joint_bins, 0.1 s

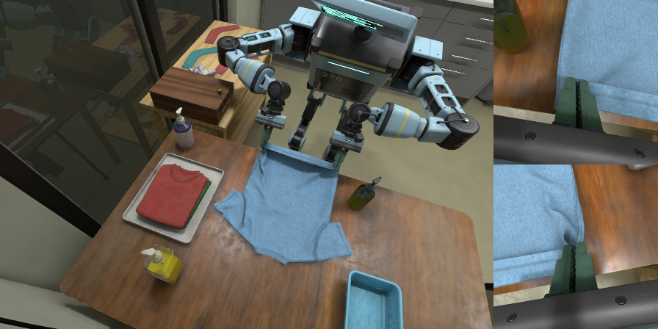R joints 120 49 -90 120 -126 76 -109, 566 -195 101, 57 4 -82, 8 -100 1, 3. L joints 122 31 -92 119 52 -89 94, 542 99 102, 58 4 -81, 8 -100 1, 3. Torso joints 309. Base. Camera 1192 -10 871, -53 -22 -82, -43 90 4

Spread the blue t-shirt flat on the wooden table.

124 132 126 138 120 128 135 3 125 127 123 136 120 124 138 0 128 128 128 128
